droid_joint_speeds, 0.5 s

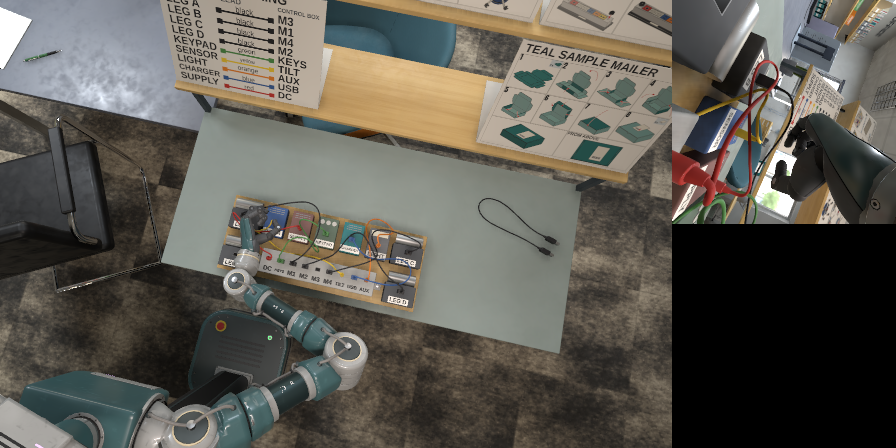R joints 45 48 -89 115 -31 -67 21, 547 -139 1000, 77 -55 -32, 58 81 -1, 12, tips 17 28 106, 17 66 108, 6 43 74, -10 41 66, -22 40 59. Torso joints 845. Base. Camera 375 -365 2155, 16 4 -99, 23 -97 -1

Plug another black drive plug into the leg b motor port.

[-0.05, -0.04, -0.01, -0.07, -0.08, -0.01, 0.04, 0.87, 0.000, 0.000, 0.000, 0.000, 0.000, 0.000, 0.000, 0.000, 0.000, 0.000, 0.000, 0.000, 0.000, 0.000, 0.000, 0.000, 0.000, 0.000, 0.000]
